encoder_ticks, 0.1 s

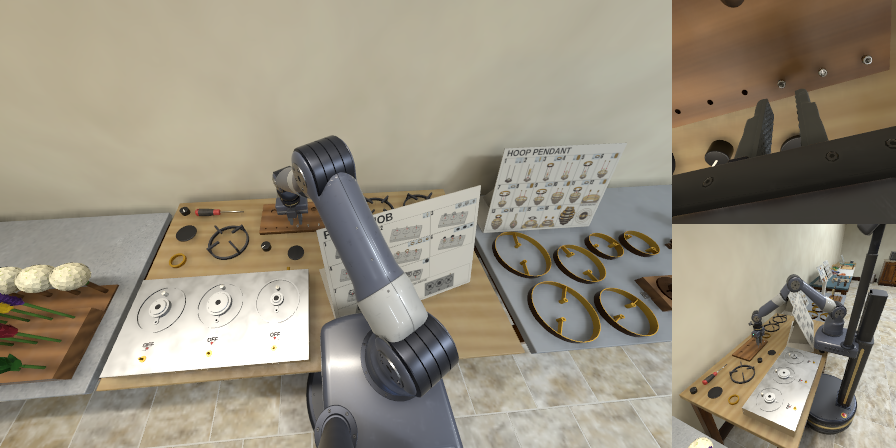R joints -27 63 63 0 54 28, 563 260 64, 0 0 -100, -1 -100 0, 24. Torso joints 582. Base. Camera 15 148 778, 59 -5 -81, -9 -100 0
1737,2762,2768,2046,2661,2366,24,582,0,0,2048

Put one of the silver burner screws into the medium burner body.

1737,2766,2765,2046,2660,2365,24,581,0,0,2048
